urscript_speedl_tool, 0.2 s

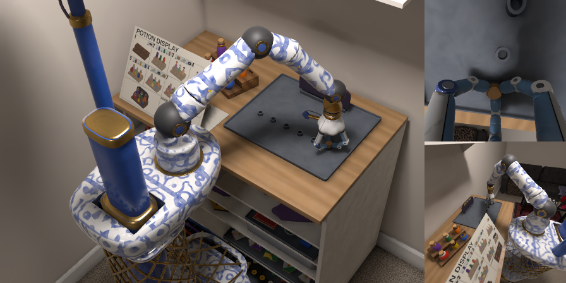R 311 1390 1328, 1 100 1, 85 -1 53, 19, tips 0 -19 132, 14 8 132, -15 9 132. Base. Camera 1409, -5 71 70, 100 7 0

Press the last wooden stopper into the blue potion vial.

speedl(in_tool([0.055, -0.022, -0.084, 0.00, 0.00, 0.00]), a=5)
rq_move(247)
set_thumb([0.000, 0.000, 0.000])
set_index([0.000, 0.000, 0.000])
set_middle([0.000, 0.000, 0.000])
set_base([0.000, 0.000, 0.00])
